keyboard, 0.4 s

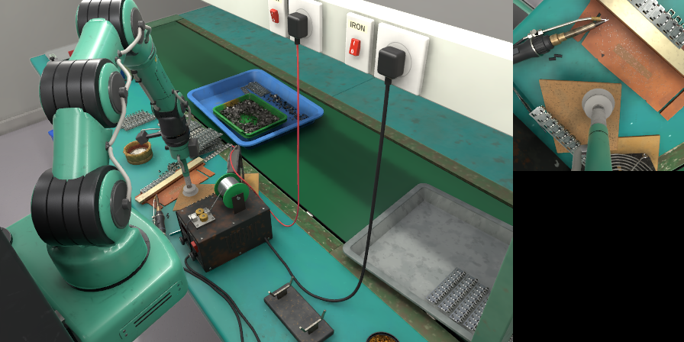R -250 768 903, 1 100 2, 0 -2 100, 0. Camera 801, -6 62 78, 100 9 0

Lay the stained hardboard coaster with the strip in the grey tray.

> a15 r68 s6
